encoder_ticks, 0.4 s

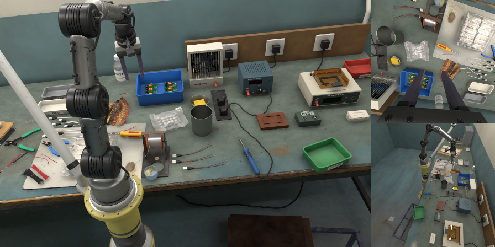R joints -34 11 7 100 1 58 -18, 334 234 258, 5 5 -100, -79 61 0, 44. Camera -267 -601 942, 52 52 -68, 65 -75 -7
1658,2179,2125,3185,2063,2706,1839,44

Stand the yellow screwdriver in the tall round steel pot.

1672,2157,2189,3273,2123,2575,1464,44
